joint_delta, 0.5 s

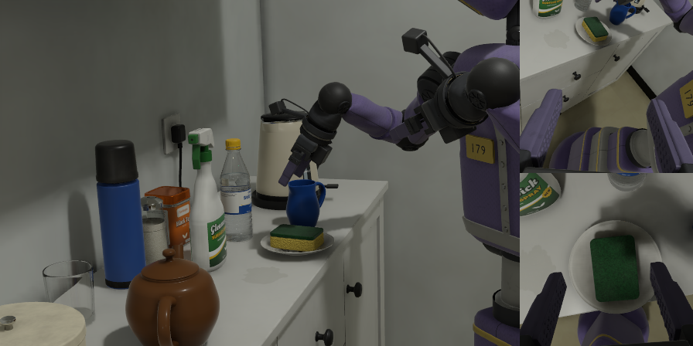R joints -30 52 47 138 43 -101 -121, 244 -396 158, 33 -40 -85, -77 -64 0, 68. L joints 48 44 -10 119 -58 85 -12, 288 76 330, -10 -92 -37, -96 -2 29, 68. Torso joints 359. Camera 941 952 516, -41 -88 -23, -90 43 -5

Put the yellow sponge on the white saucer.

done
